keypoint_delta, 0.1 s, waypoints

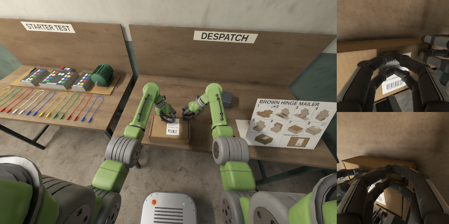R 110 667 470, -47 88 1, 88 47 -8, 0, tips 18 -7 146, 18 5 146, -18 0 144, -18 -11 148. L 16 664 448, 40 91 -5, 91 -40 -8, 0, tips 18 9 147, 18 -3 145, -18 -3 146, -18 9 147. Base. Camera 1560, 0 79 61, 100 0 0

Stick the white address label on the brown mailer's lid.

R500502500500501501500501501t500503498i500494499m500501500r500509496 L500505500499500499499500499t500493498i500503499m500505498r500494498 B499500500
